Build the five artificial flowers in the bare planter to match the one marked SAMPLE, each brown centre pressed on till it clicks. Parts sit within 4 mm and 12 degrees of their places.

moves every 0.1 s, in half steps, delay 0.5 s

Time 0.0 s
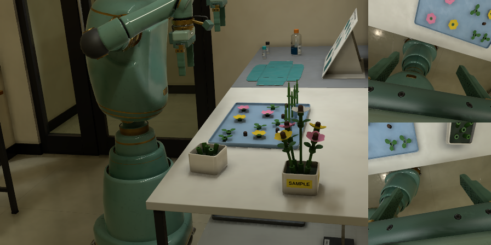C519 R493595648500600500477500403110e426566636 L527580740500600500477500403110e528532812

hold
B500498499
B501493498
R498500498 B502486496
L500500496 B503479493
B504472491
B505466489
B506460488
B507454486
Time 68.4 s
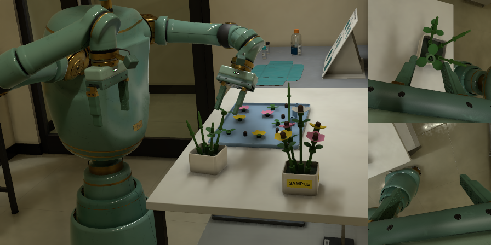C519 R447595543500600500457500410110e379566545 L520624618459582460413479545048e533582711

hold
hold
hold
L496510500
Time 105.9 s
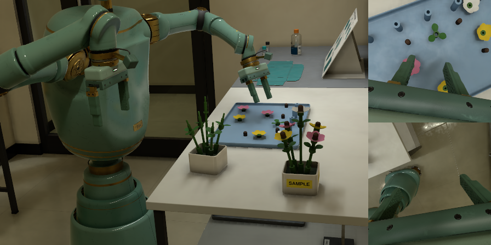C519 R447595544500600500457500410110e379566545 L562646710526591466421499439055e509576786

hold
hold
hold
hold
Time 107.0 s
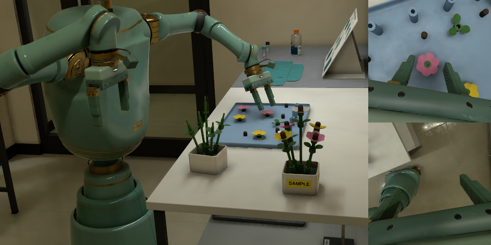C519 R447595544500600500457500410110e379566545 L566655717527590466422500437055e508578787

L500526502
L500530500
L500522500
hold
hold
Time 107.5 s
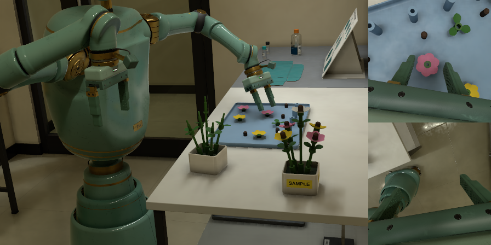C519 R447595543500600500457500410110e379566545 L566657718527590466422500437055e508578787

L500500500500500500460
L500500500500500500460
L498500500500500500460
L498500500500500500490
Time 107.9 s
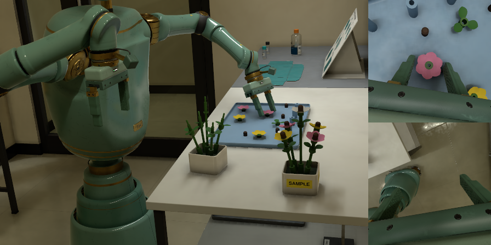C519 R447595543500600500457500410110e379566545 L566661718527590466422500437055e509579786

L500500500500500500490
L500500500500500500490
hold
hold
hold
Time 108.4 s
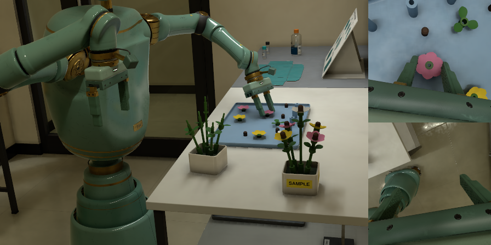C519 R447595543500600500457500410110e379566545 L566661718527590466422500437044e509579786

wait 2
L500488500
L498476498
L493464489
L488456475502500500500
L481452452504502502500e515484489
L473448432
L466446419504502502500
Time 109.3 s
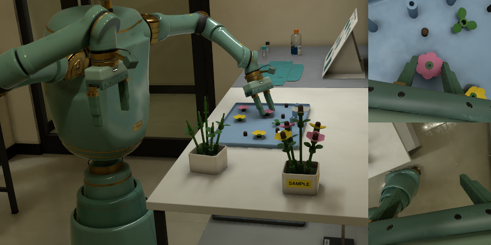C519 R447595544500600500457500410110e379566545 L566659717527590466422500437044e508579786

L461448411506502503500
L459450405506502503500
L459452403506502503500
L459454403506502503500e553470423
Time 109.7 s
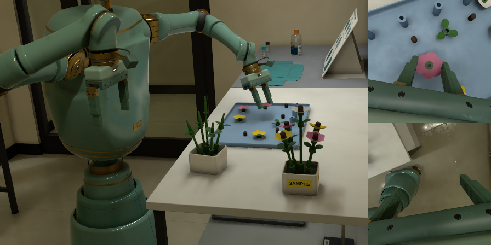C519 R447595544500600500457500410110e379566545 L563650710527591467422501438044e509577786

L461456403506502503500e552464411
L459458403506504503500
L459460403506504503500
L459460403506502503500
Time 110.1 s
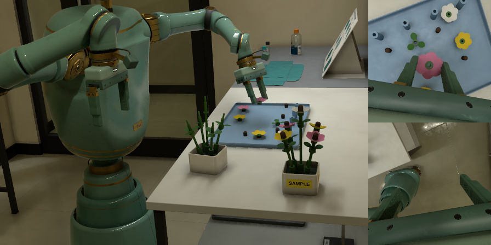C519 R447595543500600500457500410110e379566545 L555639691525592471421502439044e518574776

L457460402506502503500
L457462404506504503500
L457464402506504503500
L456466400506502503500
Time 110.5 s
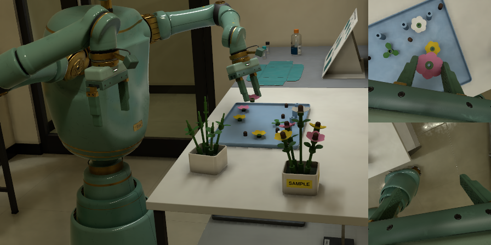C519 R447595543500600500457500410110e379566545 L546630670522594475420503440044e529568758

L457466402506502501500
L457468402506502501500
L454470400506502501500
L454474400504502502500
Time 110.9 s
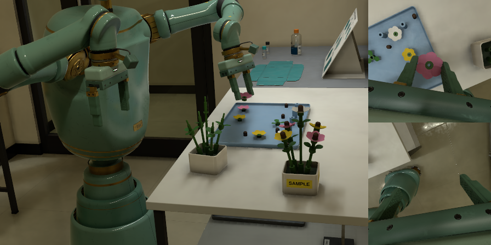C519 R447595543500600500457500410110e379566545 L536621646519596480419504442044e534558728

L455478402504504502500
L454482400504504502500
L455488402504502502500
L458502416
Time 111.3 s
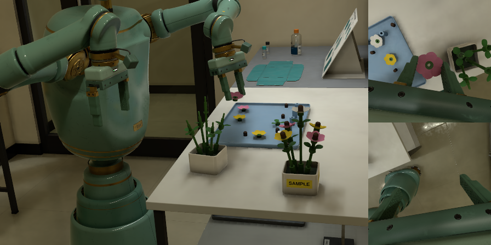C519 R447595544500600500457500410110e379566545 L528615628517597485418506443044e531553710

L461516431500500500500
L474528458500502500500
L486532483
L496524498500500500500
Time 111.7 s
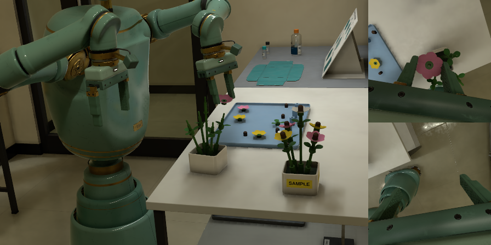C519 R447595543500600500457500410110e379566545 L518611606515598489417507445044e520551687

hold
hold
L500500502
hold
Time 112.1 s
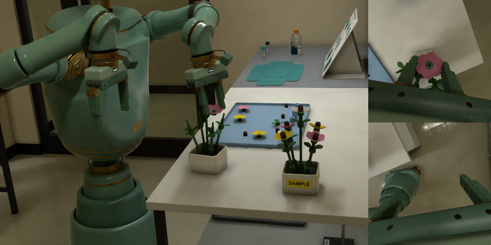C519 R447595543500600500457500410110e379566545 L511615594515598491416507446044e508556671

hold
hold
hold
L498508504500500498500
L497516508
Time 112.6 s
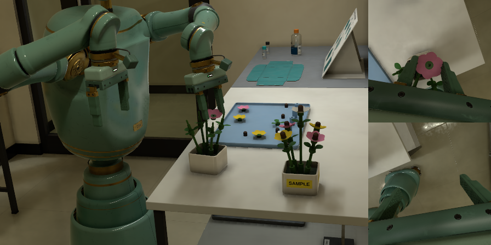C519 R447595543500600500457500410110e379566545 L511617594515599491416507446044e508558671

L497516508
L496512504
L498510502
L498508504
L498504504
hold
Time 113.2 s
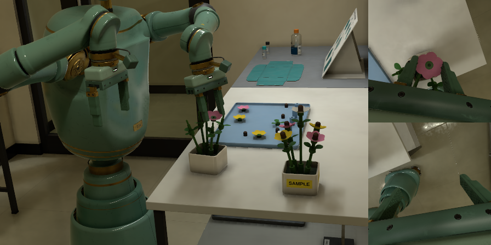C519 R447595543500600500457500410110e379566545 L511619595516598491416508446044e510559672

hold
L498508502
L499516506
L499514506
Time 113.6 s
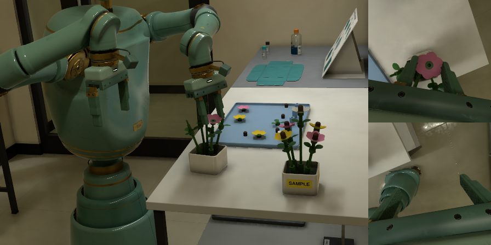C519 R447595543500600500457500410110e379566545 L510621595515598491416508446044e510559672

L498504502500500500510
L498500500500500500507
hold
hold
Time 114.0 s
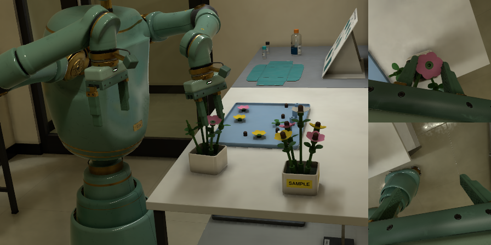C519 R447595543500600500457500410110e379566545 L510623596515598491416508446044e510560672

hold
hold
L502488498
L501474494
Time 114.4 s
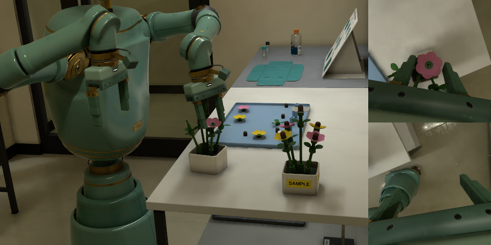C519 R447595543500600500457500410110e379566545 L510624596515598491416508446051e511561672

L503460490
L505448487
L514434495500504498500
L527430511498508498504
L544454544496508498500e541468556
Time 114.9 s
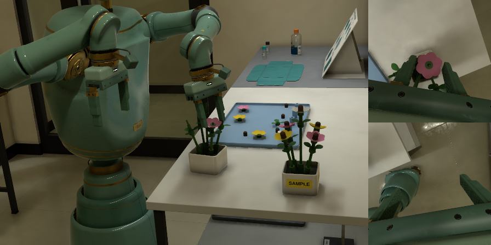C519 R447595543500600500457500410110e379566545 L510623596515598491416508446051e511560672

L553488575494510499500e566478582
L555516591494512501500e576500601
L551532594494512501500
L549544592494512501500
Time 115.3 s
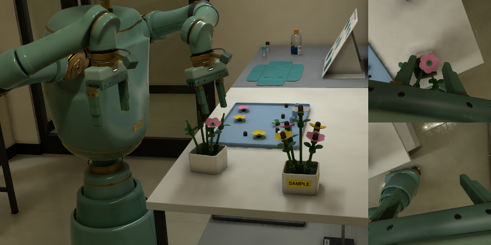C519 R447595543500600500457500410110e379566545 L513609595516598490415508448055e509554673

L547550590494514501500
L545554590494514501500
L542554586494514501500
L540556585494514501500
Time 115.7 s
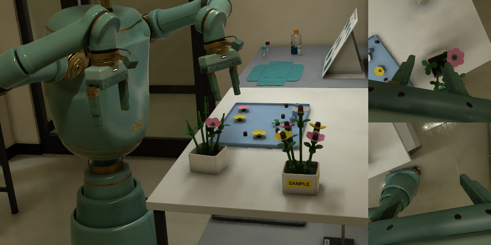C519 R447595544500600500457500410110e379566545 L524609609515598484412506454055e520552687

L538560585494514501500
L538562583494514501500
L538564579494512501500
L535568577494512501500
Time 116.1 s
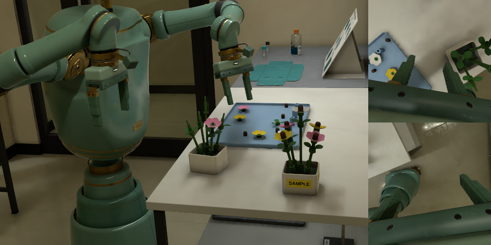C519 R447595543500600500457500410110e379566545 L535621631513596477407504464055e533562715

L533570573494510503500
L528564564496508502500
L523558550496506500500
L515548533498504500500
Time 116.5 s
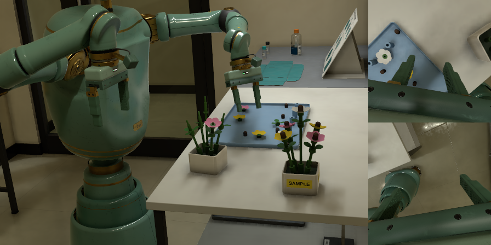C519 R447595543500600500457500410110e379566545 L543635648510595471404502473055e535574736

L508538517498504500500
L503522508
L500508502
hold
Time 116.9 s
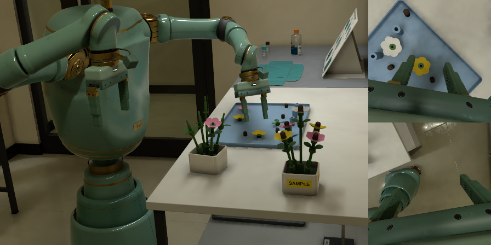C519 R447595544500600500457500410110e379566545 L548648661507594468402500479055e532581747

hold
hold
L500508502
L500518502
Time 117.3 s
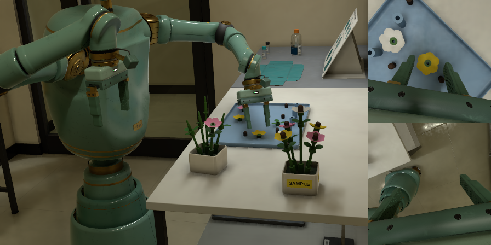C519 R447595543500600500457500410110e379566545 L550655664506594466402500482055e530586751

L500526502502498500500
L500528500
L500522500500500500500
hold
L500500502
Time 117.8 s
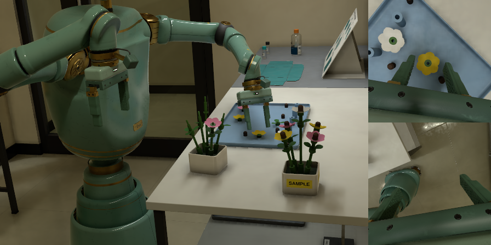C519 R447595543500600500457500410110e379566545 L550656664506594466402500482055e530586751

hold
L498500500500500500460
L500500500500500500460
L500500500500500500460
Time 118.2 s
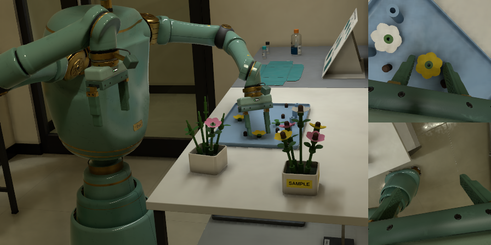C519 R447595543500600500457500410110e379566545 L550661664506594467402500481055e530589750

L500498500500500500490
L498498500500500500490
L498500500500500500490
hold
hold
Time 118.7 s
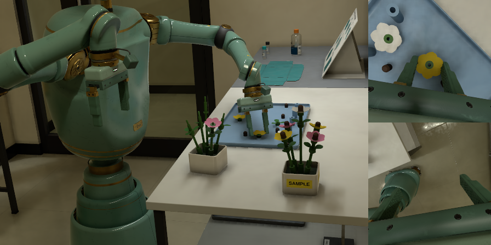C519 R447595543500600500457500410110e379566545 L550661664506594467402500481044e530589750

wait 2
L500488500
L500474500
L495460494500498502500
L491450487500494504500
L483438471501492506500
L476430456501490508500e515458466
L469426445499486512500
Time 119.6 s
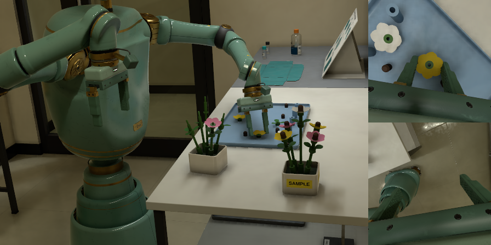C519 R447595543500600500457500410110e379566545 L550660664506594467402500481044e530588750

L462422435499482514500
L459424430500482516500
L457426426498482516500
L455430424497480514500
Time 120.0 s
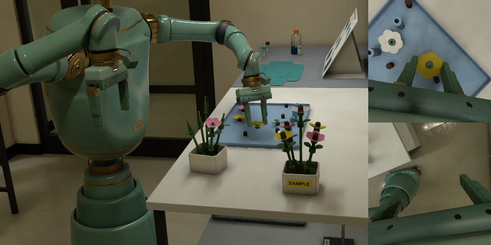C519 R447595544500600500457500410110e379566545 L548650661505594467403497477044e531584749

L452434422497480514500
L452440420495482515500
L452448418495484513500
L453460424497486510500
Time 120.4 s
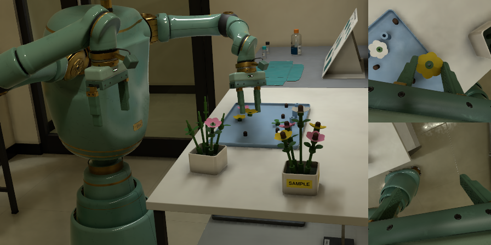C519 R447595544500600500457500410110e379566545 L541634648500594467407488466044e534575737

L458476436497490508500
L468498455497492506500
L477512474
L487514489498498502500
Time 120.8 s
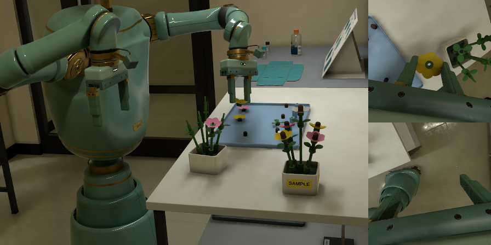C519 R447595543500600500457500410110e379566545 L530619629494593465416477452044e534565718

hold
L498502500
hold
hold
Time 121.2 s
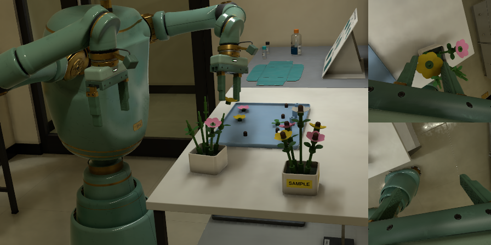C519 R447595543500600500457500410110e379566545 L523615617492593463420472446044e532563710

hold
L496508500500500498500
L494518497
L494518497502500498500
L496512498
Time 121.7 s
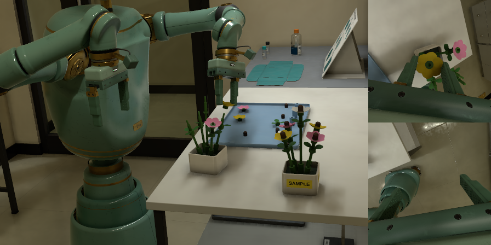C519 R447595543500600500457500410110e379566545 L521617616491592462421471446044e532564708

L496510500
L496510500
hold
hold
hold
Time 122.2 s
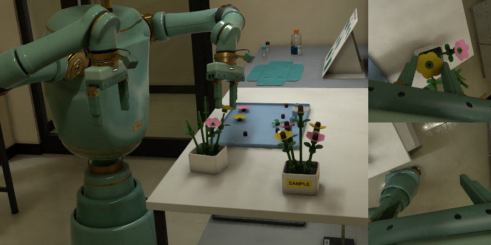C519 R447595543500600500457500410110e379566545 L520620615493593463421472446044e532566707

L496508500
L494516499
L496512498
L498504500500500500510
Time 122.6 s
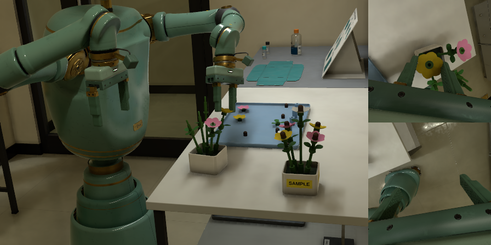C519 R447595543500600500457500410110e379566545 L520622615493593463421472446044e532567707

L498500502500500500507
hold
L500500500
hold
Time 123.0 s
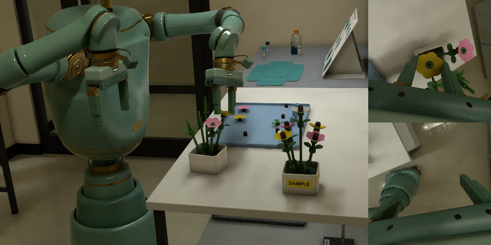C519 R447595543500600500457500410110e379566545 L519624615493593463421472446044e532568706

hold
hold
L502486502
L507474505
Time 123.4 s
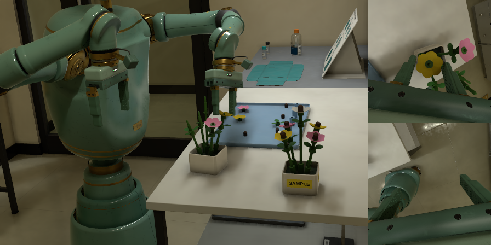C519 R447595543500600500457500410110e379566545 L519625615493593463421472446051e532568706

L512470521500506498500
L516474537500514496500
L518486561502522496500
L520498581502528496504
L518508589501532494500
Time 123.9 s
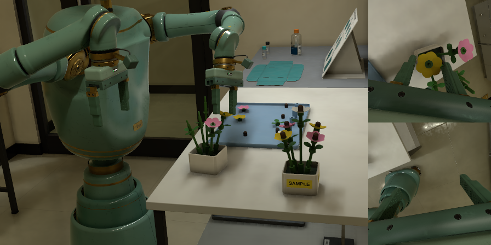C519 R447595543500600500457500410110e379566545 L519623615493593463421472446051e532568706

L517514591501536494500
L516518587501538494500
L514520583501538494500
L514522579501536492500
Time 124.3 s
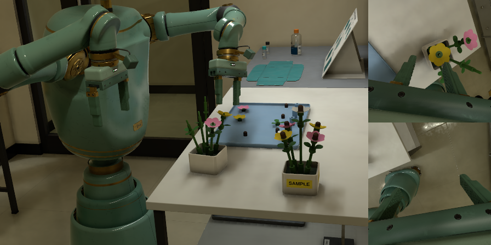C519 R447595543500600500457500410110e379566545 L523619624491593464414474456054e534566714

L513522577499536492500
L511522573499538492500
L511524573499538494500
L511524573499538494500e483512558
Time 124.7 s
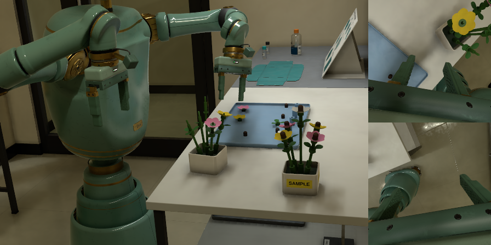C519 R447595543500600500457500410110e379566545 L527622643486593467404479480055e535570731

L513524571499536494500
L511526569497536494500
L511528571497536492500
L511528571497538492500
